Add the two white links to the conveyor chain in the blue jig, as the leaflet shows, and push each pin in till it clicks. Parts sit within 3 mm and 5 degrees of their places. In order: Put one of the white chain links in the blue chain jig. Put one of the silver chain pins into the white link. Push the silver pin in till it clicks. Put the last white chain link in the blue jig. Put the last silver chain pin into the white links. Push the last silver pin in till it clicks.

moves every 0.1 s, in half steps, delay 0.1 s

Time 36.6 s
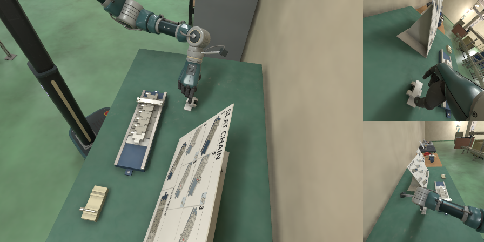C554 R517660404500600500469500405036t515512624i515582625m507544574r490541566l478539559e452611472

R497522502
R497532502
R497534502500500500500t500505500i500497500
R497530502t500507500i500495500
R498522501
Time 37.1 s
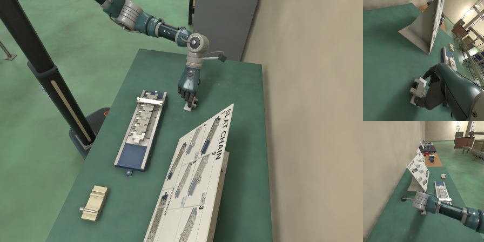C554 R517667404500600500469500405033t515514624i515580625m507544574r490541566l478539559e451613470

R497512499t500504500i500495500
Rt500503500i500495500
Rt500503500i500495500
Rt500504500i500495500
R497498502t500502500i500497500
Rt500507499i501493499m500499498r500500499l500500499
Rt500511498i501489498m500500497r500500497l501500497
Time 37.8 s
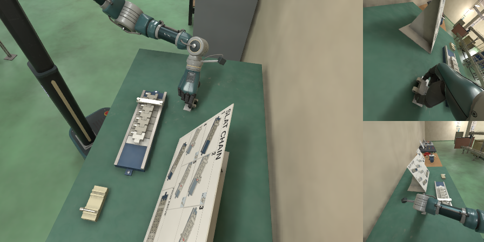C554 R517670404500600500469500405024t515519625i515574626m507544574r490541566l478539559e451613469

Rm500500497
R497496499t501513498i501487498m500500497r500500497
R497484499m500500497r500500497l501501498
R496468500m500500497l501500498
R496448500m500500497r499500497l500500498
